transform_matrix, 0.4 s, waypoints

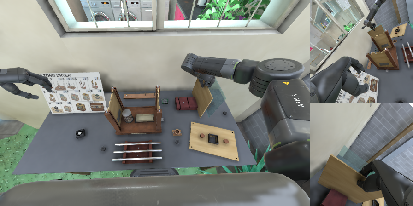R 551 -328 214, 0 -19 -98, 0 -98 19, 0, tips 15 40 125, 24 55 126, 6 55 125, -10 40 58, -21 39 53. L 380 449 372, 12 -17 -98, -56 80 -20, 40, tips 15 -19 124, 24 -74 126, 6 -74 125, -10 -40 66, -22 -39 60. Base. Head -2 54. Camera 66 -1 713, 58 -2 -81, -3 -100 0
right matrix: 1.000 0.003 -0.003 0.551 0.003 -0.983 -0.185 -0.328 -0.003 0.185 -0.983 0.214; gripper: 0.000; thumb: 0.015 0.040 0.125; index: 0.024 0.055 0.126; middle: 0.006 0.055 0.125; ring: -0.010 0.040 0.058; little: -0.021 0.039 0.053
left matrix: -0.818 -0.563 0.118 0.380 -0.575 0.801 -0.166 0.449 -0.001 -0.204 -0.979 0.372; gripper: 0.040; thumb: 0.015 -0.019 0.124; index: 0.024 -0.074 0.126; middle: 0.006 -0.074 0.125; ring: -0.010 -0.040 0.066; little: -0.022 -0.039 0.060
base: 0.000 0.000 0.000
head: -0.034 0.941

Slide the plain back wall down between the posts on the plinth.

right matrix: 1.000 0.003 -0.002 0.551 0.002 -0.983 -0.186 -0.329 -0.003 0.186 -0.983 0.255; thumb: 0.016 0.051 0.121; index: 0.023 0.048 0.124; middle: 0.006 0.051 0.123; ring: -0.011 0.042 0.057; little: -0.021 0.040 0.052
left matrix: -0.818 -0.563 0.118 0.379 -0.575 0.801 -0.166 0.449 -0.001 -0.204 -0.979 0.372; thumb: 0.015 -0.020 0.124; little: -0.021 -0.039 0.060
head: -0.035 0.941
